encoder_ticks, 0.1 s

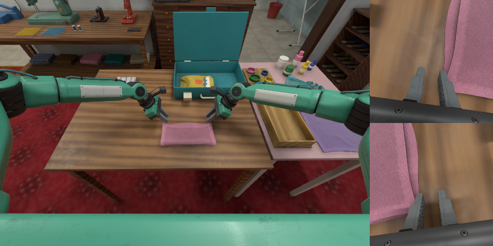R joints 78 38 -101 85 107 -47 -55, 640 -119 31, 3 53 -85, 100 1 4, 22. L joints 86 33 -115 86 115 -39 -54, 638 94 31, 3 -52 -86, -100 -1 -3, 22. Torso joints 629. Base. Head 0 52. Camera 132 0 633, 62 0 -79, 0 -100 0
2930,2482,900,3020,3261,1511,1418,22,3031,2427,743,3023,3357,1603,1439,22,629,0,0,2048,2049,2636

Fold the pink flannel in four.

2951,2493,890,3047,3235,1537,1435,27,3056,2438,730,3054,3317,1636,1465,27,630,0,0,2048,2048,2636
